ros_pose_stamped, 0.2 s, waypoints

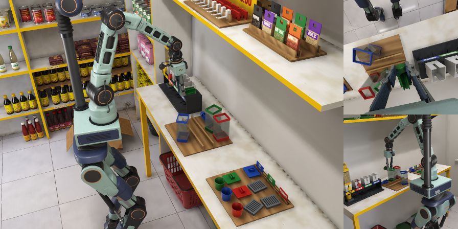R 461 109 222, 12 1 -99, -12 99 -1, 30. Base. Camera 46 -1568 1226, 17 81 -56, 97 -23 -3
pose: {position: {x: 0.4607, y: 0.1090, z: 0.2221}, orientation: {x: -0.060, y: 0.996, z: 0.000, w: 0.060}}
gripper: {position: 0.0300}
base: {forward: 0.0000, left: 0.0000, turn_left: 0.000}

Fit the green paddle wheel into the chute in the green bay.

pose: {position: {x: 0.4638, y: 0.1636, z: 0.2239}, orientation: {x: -0.060, y: 0.996, z: 0.003, w: 0.061}}
gripper: {position: 0.0239}
